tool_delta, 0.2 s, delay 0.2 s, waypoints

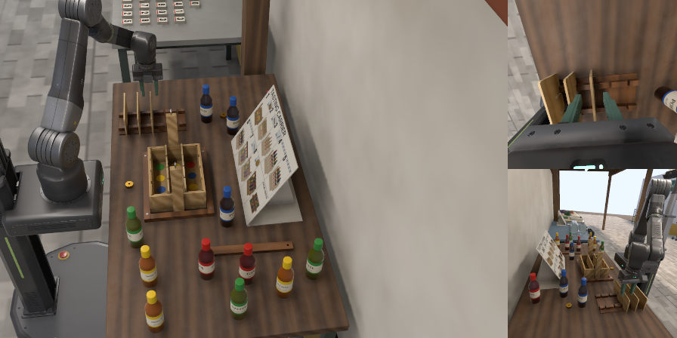R -352 1387 1781, 0 100 0, 99 1 15, 40. Base. Camera 1500, 3 71 70, 100 -4 0

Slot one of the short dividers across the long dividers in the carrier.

R500500555500501500500 B501500500
